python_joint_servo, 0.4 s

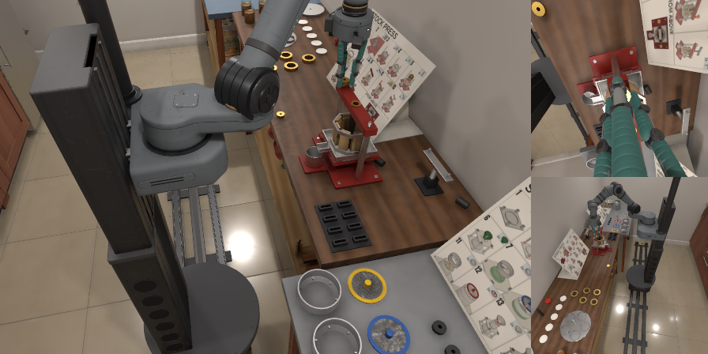R joints 10 -49 38 84 -19 67 -99, 547 233 1032, 1 0 -100, 87 49 1, 27. Torso joints 840. Base. Camera 108 -682 1648, 15 68 -72, 98 -22 -1
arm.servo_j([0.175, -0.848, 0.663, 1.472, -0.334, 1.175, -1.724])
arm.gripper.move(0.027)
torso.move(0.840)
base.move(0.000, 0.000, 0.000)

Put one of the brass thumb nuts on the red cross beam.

arm.servo_j([0.161, -0.830, 0.652, 1.492, -0.329, 1.159, -1.261])
arm.gripper.move(0.054)
